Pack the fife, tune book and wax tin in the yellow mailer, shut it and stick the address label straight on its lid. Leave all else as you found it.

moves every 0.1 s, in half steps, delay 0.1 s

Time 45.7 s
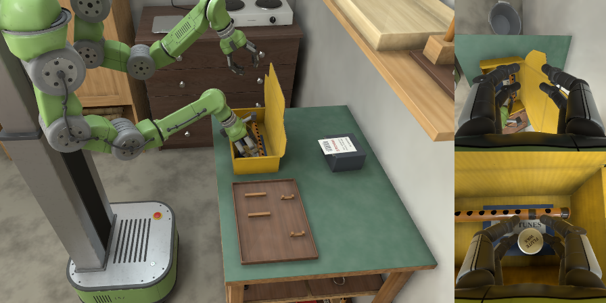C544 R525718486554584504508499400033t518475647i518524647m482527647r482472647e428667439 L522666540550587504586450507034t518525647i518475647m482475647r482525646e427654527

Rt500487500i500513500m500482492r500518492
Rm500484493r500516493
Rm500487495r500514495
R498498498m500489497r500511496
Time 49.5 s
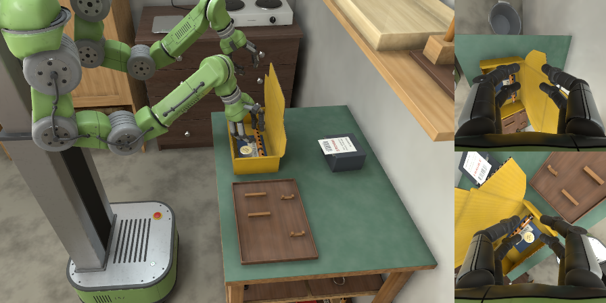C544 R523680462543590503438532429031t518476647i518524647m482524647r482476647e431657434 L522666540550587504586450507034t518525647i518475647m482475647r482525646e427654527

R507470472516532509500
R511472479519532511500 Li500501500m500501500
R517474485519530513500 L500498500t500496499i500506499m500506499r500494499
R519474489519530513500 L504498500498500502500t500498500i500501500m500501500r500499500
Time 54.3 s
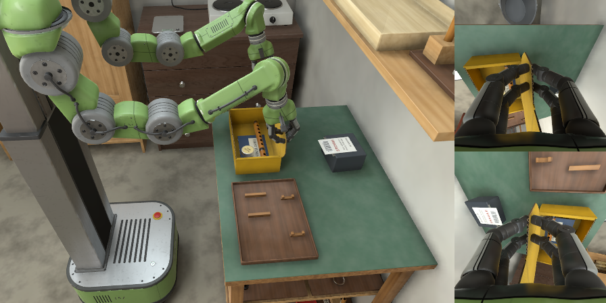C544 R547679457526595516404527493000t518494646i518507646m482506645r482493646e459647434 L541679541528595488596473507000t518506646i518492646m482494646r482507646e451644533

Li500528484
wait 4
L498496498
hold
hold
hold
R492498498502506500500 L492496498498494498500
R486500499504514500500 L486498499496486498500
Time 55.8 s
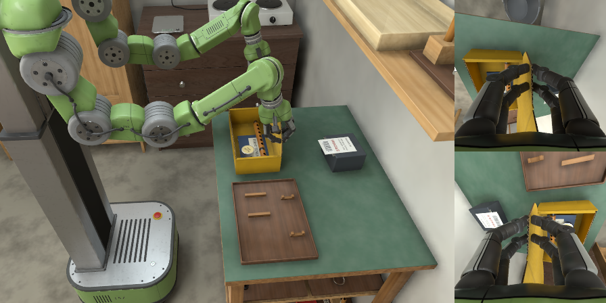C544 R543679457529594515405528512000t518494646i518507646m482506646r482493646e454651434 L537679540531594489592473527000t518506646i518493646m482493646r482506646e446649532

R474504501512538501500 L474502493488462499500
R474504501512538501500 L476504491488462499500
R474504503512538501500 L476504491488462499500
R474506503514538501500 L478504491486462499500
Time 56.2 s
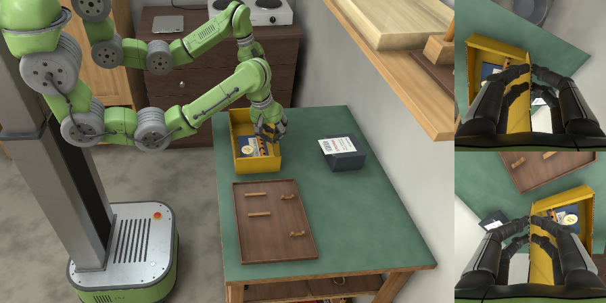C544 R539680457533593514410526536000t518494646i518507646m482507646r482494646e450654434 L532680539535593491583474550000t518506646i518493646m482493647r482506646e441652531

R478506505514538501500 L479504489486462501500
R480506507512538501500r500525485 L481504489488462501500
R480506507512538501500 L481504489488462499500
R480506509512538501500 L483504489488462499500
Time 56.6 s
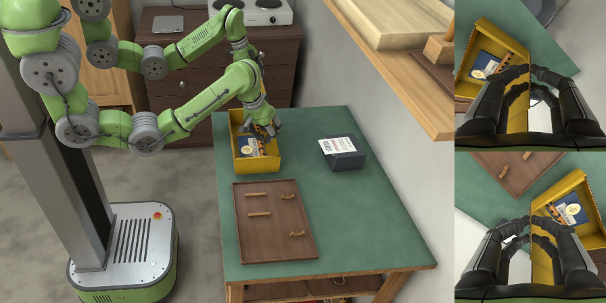C544 R534681459536592512426520564000t518494646i518507646m482507646r482494645e444659434 L528681537538592493563480575000t518506646i518493646m482493647r482505646e435657529

R482504509512538501500 L485502487488462499500i500527484m500529482
R486504509512538499500 L487500487488462499500
R489504511512538499500 L489502487488462499500
R489504511512538501500 L491502486488462499500
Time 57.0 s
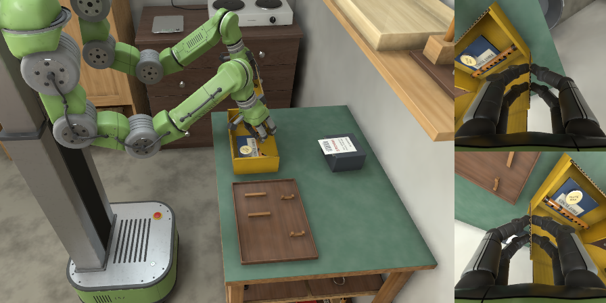C544 R531682460539592510444515581000t518494646i518507646m482507646r482494645e442661435 L526682535540592496543485589000t518506646i518493646m482493647r482506646e433659528

R491502510512538501500 L493500486488462499500
R493502510512538501500 L495500486488462499500
R493502512512538501500 L495500486488462499500
R495500512510538501500 L497498486488462499500
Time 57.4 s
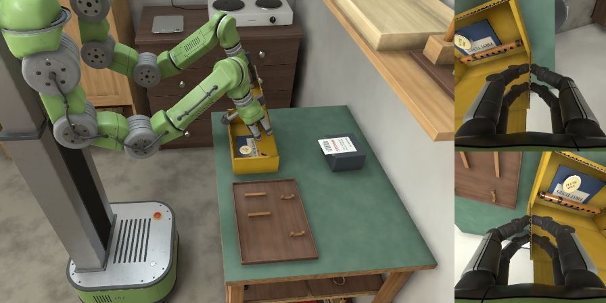C544 R530682462540591506468507595000t518495646i518507646m482507646r482494645e441662436 L525682533541591499517493598000t518506646i518493646m482493647r482506646e431661526

R495500512510536499500 L497498486488462499500
R493502510512534495500 L495500486490466495500
R486510507509526488500 L487506489493476486500
R476518503507516480500 L478514491497486478500
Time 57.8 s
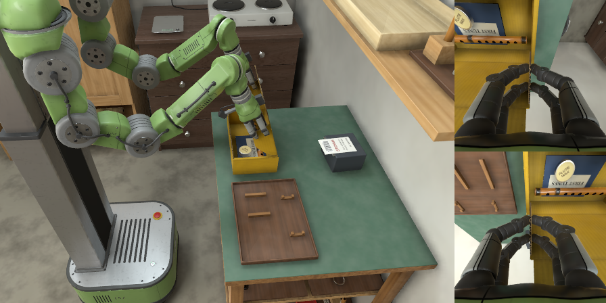C544 R529683465542591502494500600000t518495645i518507646m482507646r482494645e440663438 L524683530542591503490501600000t518505646i518493646m482493647r482506646e430663524

R468526500504504470500 L468522494500494468500
R466532498504500462500 L464530496502498462500
R466536496504498458500 L464534496502500460500
R468538496504498460500 L468536496504502460500
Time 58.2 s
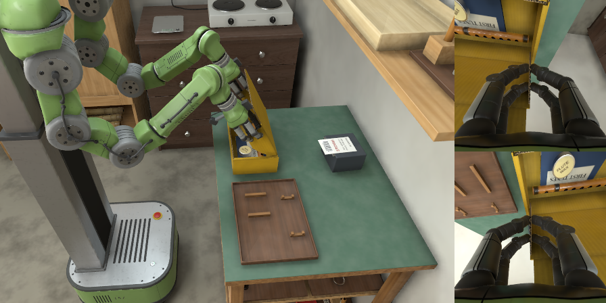C544 R523687465562579503501496600000t518495645i518507646m482507646r482494645e420674432 L518688529562579506484505599000t518505646i518493646m482493647r482506646e408673523

R472542497504498460500t500518490m500473483r500524486 L472540497504502458500
R474544497504500458500 L474542497504500458500
R476546495502500458500 L476544497504500460500
R478546497502498462500 L478544497502500462500r500476485
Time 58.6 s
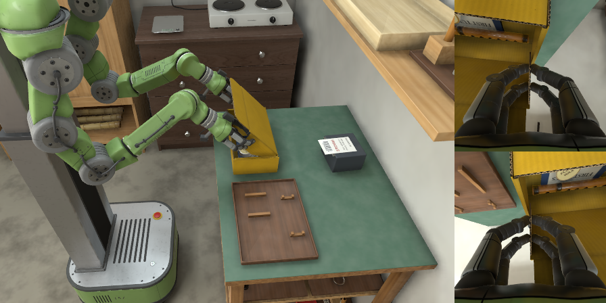C544 R519694464579561504499494600000t518495645i518507646m482507646r482494645e406678424 L514694529579561507486506599000t518505646i518493646m482493647r482505646e390676523

R484538499502498470500 L484536499502500470500
R488530499503498478500 L488526499503500478500
R492518500 L494514498
L496506498500500496500
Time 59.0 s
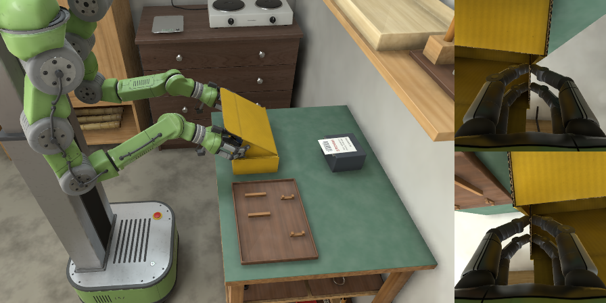C544 R516700464591542505498493600000t518495645i518507646m482507646r482494645e396679417 L511700529590542508488507599000t518505646i518493646m482493646r482506645e377676523

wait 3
Rt500514493i500479489m500479489r500519491 Lt500486493i500521489m500522488r500481490
Rt500505498i500492497m500493497r500507497 Lt500495498i500508497m500508497r500493497
Rt500499500i500501500m500501500r500499500 Lt500501500i500499500m500499500r500501500
Rt500499500m500501500 Lt500501500m500499500r500501500
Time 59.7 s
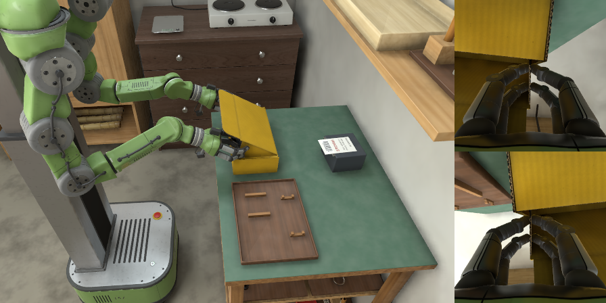C544 R515701464591540506497492600000t518494646i518508647m482507646r482493646e395679417 L510701529591540508488508599000t518506646i518492647m482492647r482507646e376676523

Rt500499499i500502499m500501499r500499499 Lt500501499i500498499m500499499r500501499
Rt500499499i500502499m500502499r500499499 Lt500501499i500498499m500498499r500501499
Rt500495499i500506500m500506500r500495500 L500500500t500505500i500494500m500494500r500505500
Rt500493500m500506501r500493501 Lt500507500i500494500m500493500r500508501
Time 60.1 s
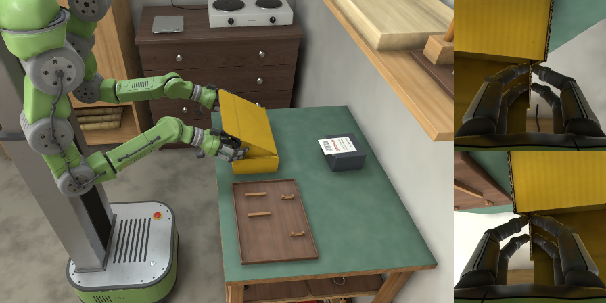C544 R515702464591541506497493600004t518490646i518510646m482510645r482491645e395679417 L511701529591540508488508599004t518510646i518490646m482490646r482509645e376676523

Rt500493501m500505501r500494501 Lt500506500r500507501
Rt500497501i500502501r500496501 Lt500503500
Rr500499500 Lr500501500
Ri500501500 Lr500499500
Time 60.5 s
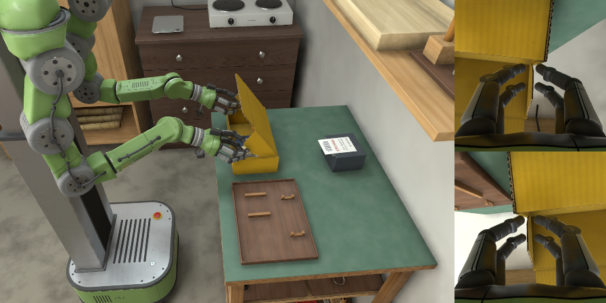C544 R515702464591541506497493600015t518484646i518515647m482515646r482484646e395679417 L511701529591540508488508599016t518516646i518484646m482484646r482516646e376676523

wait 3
R486494499 L486494499t500503500i500496500m500497500r500504500
R472486497t500497500i500504500m500504500r500497500 L472486497t500507500i500493500m500493500r500507500
R454476492498498500500t500491500i500509500m500509500r500491500 L456476494502502502500
R445470487492498502500i500509500m500509500 L448466493508506502500
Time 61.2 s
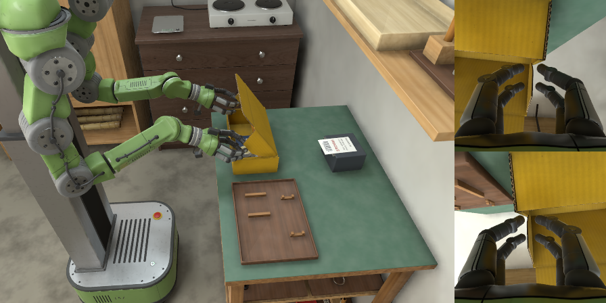C544 R513700464591541506497493600017t518483646i518516646m482516646r482483646e394679415 L508700529591541508488508599022t518519646i518481646m482481646r482519646e374675523

R460466470479492511500 L453460490518514507500
R488464453465486522500 L469456488531520512500
R513462437451482530500t500494500i500506500m500506500r500493500 L487452487539526518500
R529462432444476533500t500489500i500511500m500511500r500488500 L495452486543530520500
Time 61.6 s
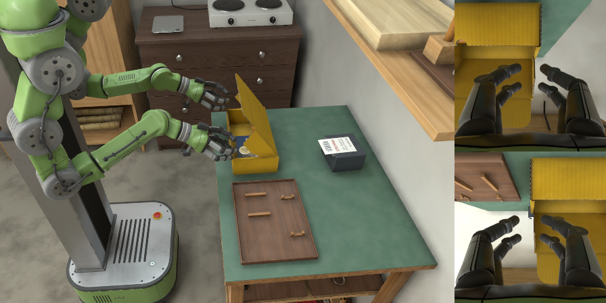C544 R505694458587549505491506599034t518475646i518525646m482525646r482475646e388676412 L499692527590544506496495600029t518523646i518478646m482477646r482523646e366672523

R539466442442468533500t500484500i500516500m500516500r500484500 L499452486545532522500
R548470454443462529500t500483500i500518500m500518500r500483500 L497450486545532522500
R557474471447454525500t500483500i500518500m500518500r500482500 L495450486545532522500
R563480485451448522500t500483500i500518500m500518500r500482500 L495450484545532522500
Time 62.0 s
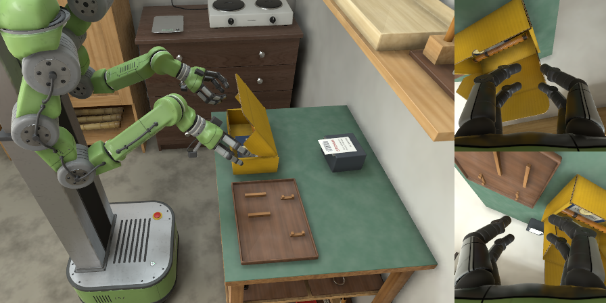C544 R512688446574567499465539585066t518458647i518541647m482540647r482459647e399675422 L498683524583556503521465591029t518523646i518477646m482477646r482523646e372671523

R566480493453444522500t500482500i500518500m500518500r500482500 L499450480547532520500
R566480493453444522500t500483500i500518500m500518500r500482500 L503448476545534520500
R566480493453444522500t500486500i500515500m500516500r500485500 L506448468543536518500
R566482495455444520500 L510448459541538514500
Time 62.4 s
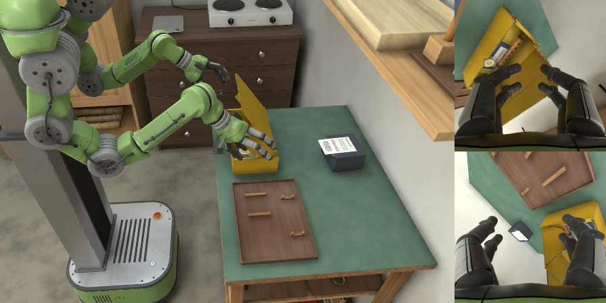C544 R525684444562578501431554548113t518435647i518564647m482564647r482436647e420671428 L497673520575566504546443568030t518523646i518477646m482477646r482523646e384670525

R564482499457442520500 L514448455541540514500
R560484501457440518500i500501500r500499500 L514448455541542514500
R557490509461438514500 L516450455539540512500
R553498521465436512500 L520456459535536510500
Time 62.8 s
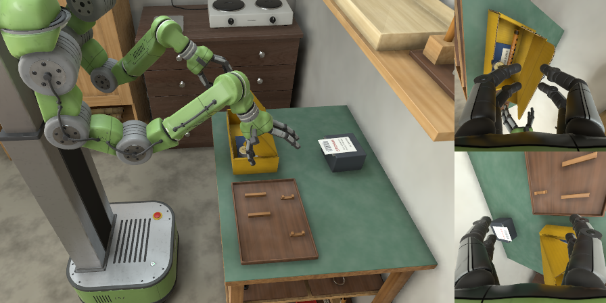C544 R539681443550587498413550498126t518427647i518573647m482574647r482427647e440661431 L500662511569572504567434533030t518523646i518477646m482477646r482523646e398664523

R550502532468432510500 L528470469524526507500
R548506536472430507500 L533484480514516505500
R546508538474430507500 L530494491
R546510540474430507500 L520498495
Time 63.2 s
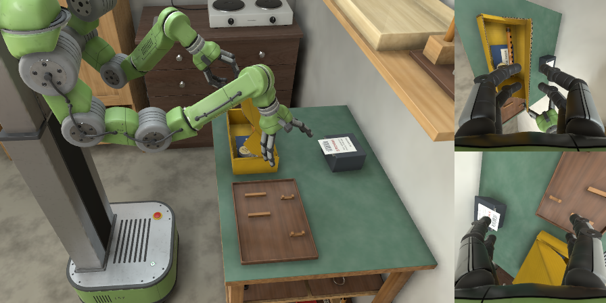C544 R550682448543590499423536447126t518427647i518573647m482574647r482427647e453653434 L506656504565576505575434506030t518523646i518477646m482477646r482523646e409658520

R546508540474428507500e531480510 L508500500e496486502
R544510544476430507500
R537514552478436507500
R527522563482444503500 L498500500
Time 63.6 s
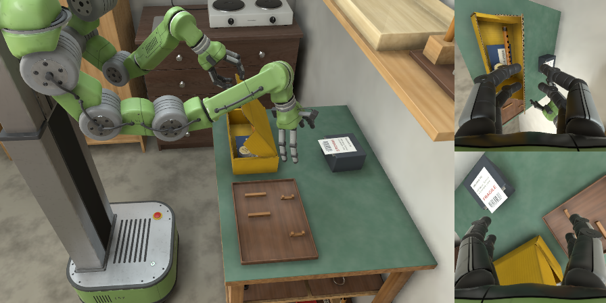C544 R560684457536593502458518411126t518427647i518573647m482574647r482427647e464645438 L509656504565576505576435506030t518523646i518477646m482477646r482523646e410656520

R514534579488454499500
R505540592494462496500
R497544600498466496500
R495542596498468494500
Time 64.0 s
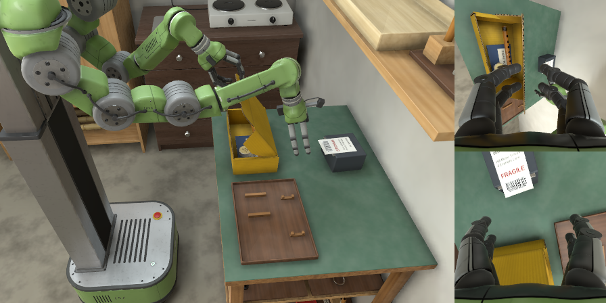C544 R564690472533594505490508401126t518427647i518573647m482574647r482427647e470639445 L509656504565576505575435506030t518523646i518477646m482477646r482523646e410656520

R494534576500476494500
R495524554500484496500
R497512528
hold
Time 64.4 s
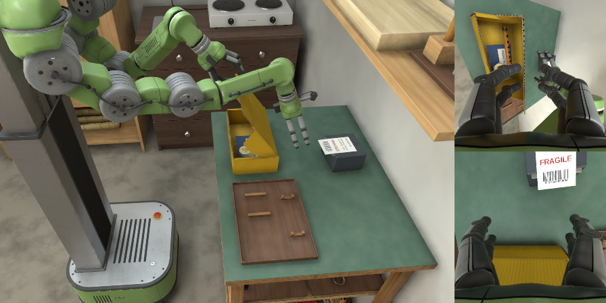C544 R564698489533594509509506401126t518427647i518573647m482574647r482427647e472637453 L509656504565576505575435506030t518523646i518477646m482477646r482523646e410656520

hold
hold
hold
hold
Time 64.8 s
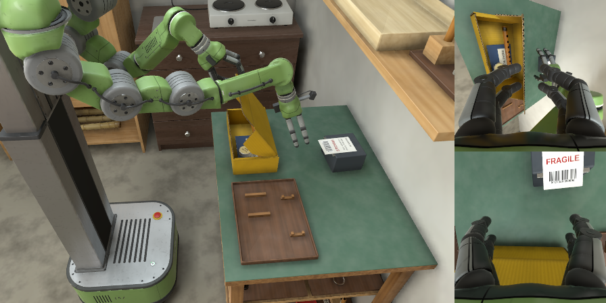C544 R564698489534594509509507401126t518427647i518573647m482574647r482427647e471637453 L509656504565576505575435506030t518523646i518477646m482477646r482523646e410656520

R492506498500498500500 L496506498500500496500
R486514499500498502500 L494516498500502494500
R480526499500500504500 L494526500502502492500
R476532499500500506500 L496532502502500492500
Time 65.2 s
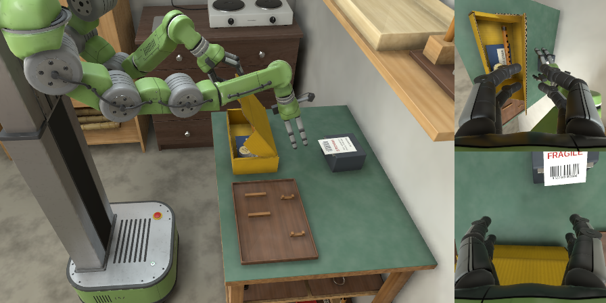C544 R562700489533594510510507401126t518427647i518573647m482574647r482427647e471639453 L508659504567574504574433505030t518523646i518477646m482477646r482523646e408658520

R470540498500498508500 L504536502
R472536497500498508500 L512532501
R478528497 L512522499500500498500
R484518499500500502500 L508514500
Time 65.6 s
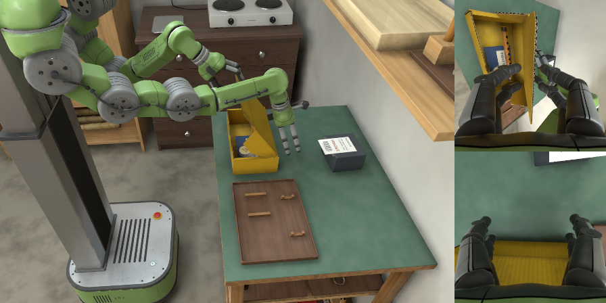C544 R556709489528596510510507401126t518427647i518573647m482574647r482427647e468642452 L510666504570572505572430505030t518523646i518477646m482477646r482523646e404662521

R492508498
hold
hold
L498500498t500498500i500502500m500502500r500498500
Lt500496500i500504500m500504500r500496500
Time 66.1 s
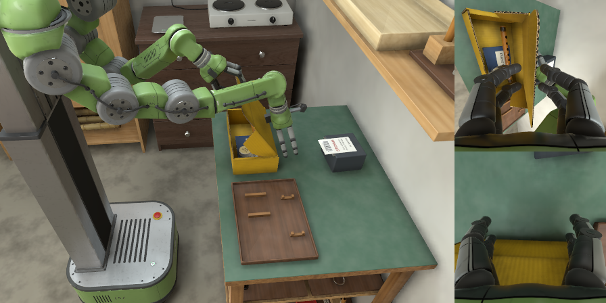C544 R556710489528596510510507401126t518427647i518573647m482574647r482427647e468643452 L511667505570571505571430505029t518523646i518477646m482477646r482523646e404662521

Lt500496500i500504500r500496500
Lt500496500i500504500m500504500r500496500
Lt500496500i500504500m500504500r500496500
Lt500496500i500504500m500504500r500496500
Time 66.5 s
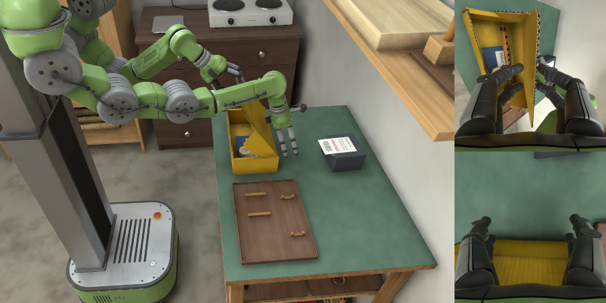C544 R556710489528596510510507401126t518427647i518573647m482574647r482427647e468643452 L511667504570571505571430505020t518518646i518482646m482481646r482518646e404662521

Lt500496500i500504500m500504500r500496500
Lt500496500i500504500m500504500r500496500
Lt500496500i500504500m500504500r500495500
Lt500501500i500505500m500504500r500495500
